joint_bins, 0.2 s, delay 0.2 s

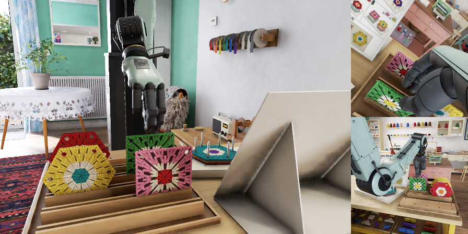R joints 28 15 106 12 -85 -16, 605 -209 163, 0 1 -100, 99 -15 0, 18, tips 19 38 149, 31 74 150, 8 75 150, -13 49 80. Torso joints 701. Camera 1164 -453 304, -85 48 -20, 49 87 2

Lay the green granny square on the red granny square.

128 128 127 128 129 128 39 128 128 128 128 128 128 128 128 128 128 128 128 128
